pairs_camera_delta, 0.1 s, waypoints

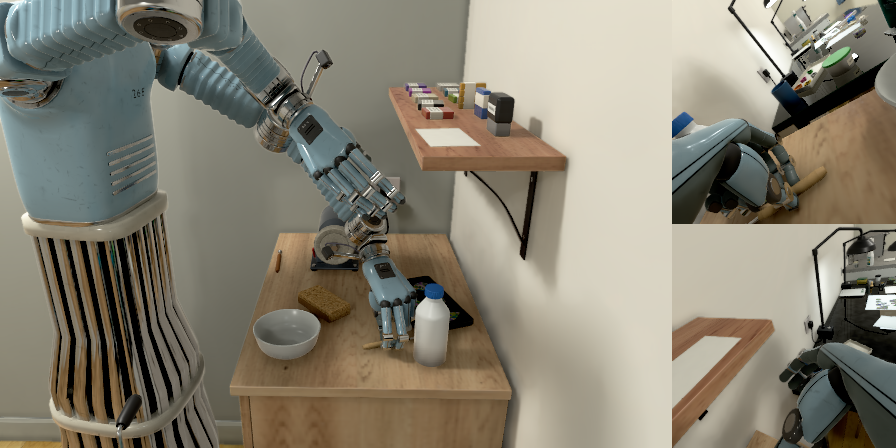R 68 -74 847, 68 43 60, 29 58 -76, 108, tips 16 23 126, 25 155 127, 7 155 127, -11 156 122, -28 156 103. L 102 228 1033, 2 94 34, -32 -32 89, 5, tips 16 -75 126, 26 -97 127, 7 -98 126, -9 -63 65, -20 -61 57. Camera 616, -1 -93 -38

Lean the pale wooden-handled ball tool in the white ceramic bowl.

R: position x=+1 y=+1 z=+0 | L: position x=-1 y=+4 z=+2 rotation rx=+5.6 ry=+0.0 rz=-0.1 grip=-5 thumb thumb_x=+1 thumb_y=-8 thumb_z=-3 index index_x=-1 index_y=+6 index_z=-1 middle middle_x=+0 middle_y=+5 middle_z=-1 ring ring_x=+0 ring_y=+0 ring_z=-4 little little_x=+0 little_y=+0 little_z=-3
